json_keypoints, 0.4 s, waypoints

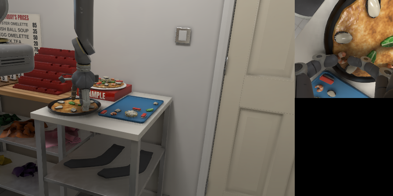R 449 -39 30, 6 7 -100, 68 72 9, 19, tips 0 -25 159, 30 113 166, 0 18 160, -30 118 163. Base. Camera -378 -673 379, 90 35 -27, 38 -92 6
{"arm": {"points": [441.3, -46.8, 149.3, 435.3, -53.3, 28.0, 462.3, -24.7, 31.5], "thumb": [0.0, -24.8, 158.6], "index": [30.3, 112.9, 165.8], "middle": [0.0, 17.9, 160.3], "ring": [-30.3, 117.6, 163.2]}, "base": [0.0, 0.0, 0.000]}

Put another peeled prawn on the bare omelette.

{"arm": {"points": [441.0, -46.6, 145.4, 440.1, -47.6, 24.8, 456.8, -29.8, 27.0], "thumb": [0.0, -22.9, 157.1], "index": [30.3, 113.0, 165.7], "middle": [0.0, 15.2, 159.0], "ring": [-30.3, 117.3, 163.3]}, "base": [0.1, 0.0, -0.001]}
